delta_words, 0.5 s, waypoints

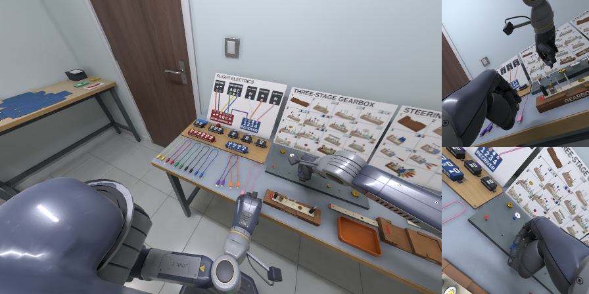R 316 494 341, 0 100 4, 27 -3 96, 1, tips 18 34 106, 19 56 109, 7 45 62, -10 42 56, -22 42 51. L 130 503 234, 39 65 65, -19 75 -63, 0, tips 21 -44 80, 18 -48 125, 6 -43 74, -10 -40 66, -22 -38 60. Base. Camera 573, 0 70 71, 100 0 0

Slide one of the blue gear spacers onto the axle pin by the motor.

R left 63 up 3 near 85 ccw 1 tipleft 1 close 1t500505498i501495497m500500501r500500500l500500500 L right 0t501499501i499499501m500500501r500500500l500500501 B500500500
